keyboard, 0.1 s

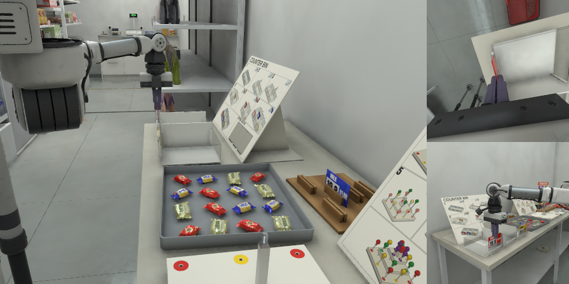R -197 304 1190, 1 100 0, 98 -1 18, 1. Base. Camera 1247, 1 35 94, 100 -2 0

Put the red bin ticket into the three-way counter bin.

> f3 x1
